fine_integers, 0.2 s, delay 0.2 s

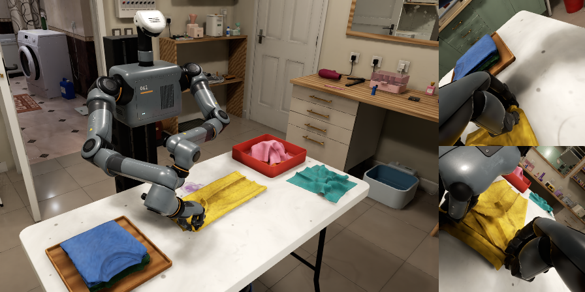R 633 -224 17, 0 14 -99, -1 99 14, 0, tips 18 42 121, 25 59 124, 6 58 122, -13 42 57. L 493 -225 17, -1 8 -100, 0 100 8, 3, tips 18 -40 120, 25 -60 124, 6 -59 122, -13 -41 57. Base. Camera 1312 -777 735, -64 63 -43, 69 72 4
63267,-22354,1660,128,-31299,-2248,6,1828,4189,12061,2461,5905,12360,560,5786,12249,-1345,4175,5689,49349,-22528,1686,29,-31334,-1320,267,1767,-4041,12049,2473,-6046,12408,560,-5868,12248,-1341,-4142,5731,0,0,0

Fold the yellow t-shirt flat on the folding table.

63275,-22156,1471,113,-31287,-2240,0,1925,5332,11626,2359,4983,12083,560,5135,12050,-1346,4282,5632,49383,-22213,1476,36,-31315,-1336,0,1868,-5190,11647,2371,-5030,12120,560,-5222,12036,-1341,-4240,5633,-1,-1,2
